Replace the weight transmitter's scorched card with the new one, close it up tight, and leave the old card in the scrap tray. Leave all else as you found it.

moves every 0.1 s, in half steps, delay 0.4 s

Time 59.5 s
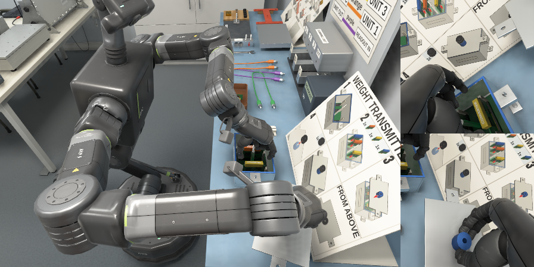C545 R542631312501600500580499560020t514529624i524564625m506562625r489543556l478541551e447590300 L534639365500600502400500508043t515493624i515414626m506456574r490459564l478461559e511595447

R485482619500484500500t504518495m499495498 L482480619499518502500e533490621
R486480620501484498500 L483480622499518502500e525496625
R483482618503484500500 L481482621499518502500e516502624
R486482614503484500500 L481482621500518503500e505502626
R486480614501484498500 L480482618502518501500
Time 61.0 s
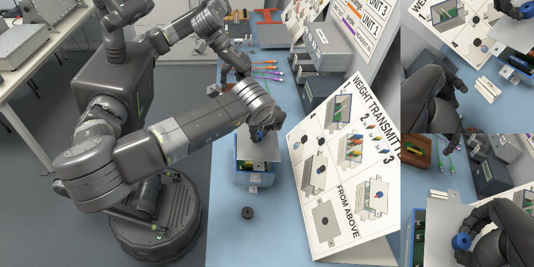C545 R536625371501600502559498581019t515528624i524564625m505562625r489543556l478541551e457578309 L526622424500600500407500538043t515493624i515414626m506456574r490460566l478461559e514588511

R497518505
R498510503
R499502502
hold
hold
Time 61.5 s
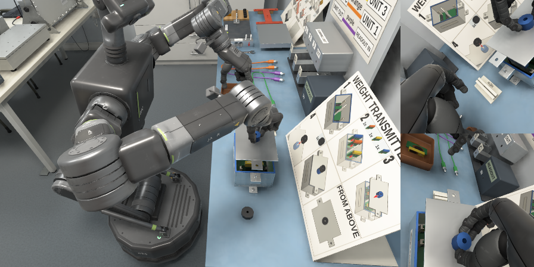C545 R535629374500600502559498581019t515528624i524564625m505562625r489543556l478541551e458577310 L526622424500600501407500538043t515493624i515414626m506456574r490460566l478461559e514587511

hold
R498498503499498502500
R499502504499496504500
R499506504501494506500
R500508503
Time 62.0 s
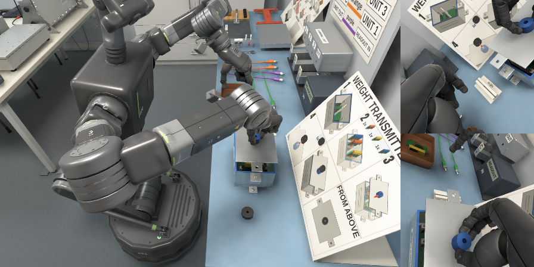C545 R535631374501600502559498581019t515528624i524564625m505562625r489543556l478541551e459578309 L526622424500600501407500538043t515493624i515414626m506456574r490460566l478461559e514587511

R499508502
R497506500
R496506502
R499508502
R499508502t501518494m501496499
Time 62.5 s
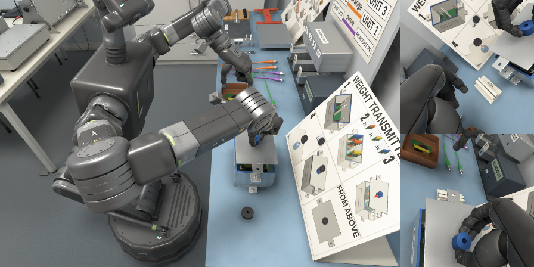C545 R536633375498600502557499582019t515528624i524564625m505562625r489543556l478541551e460579310 L526622424500600501407499538043t515493624i515414626m506456574r490460566l478461559e514588511

R499508502
R498506503
R498506503
R499506502t504517495
R497508500
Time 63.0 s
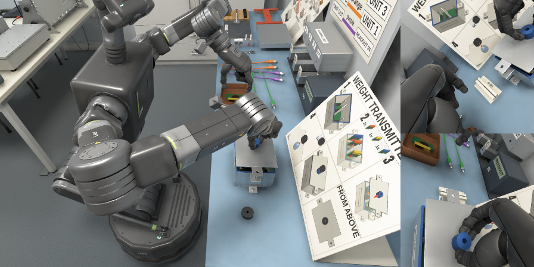C545 R535636375498600502557499582019t514529624i524564625m506562625r489543556l478541551e461580309 L526622424500600501407500538043t515493624i515414626m506456574r490460566l478461559e514587511

R499508502
R498508503
R498506503
R496510502
R499494502
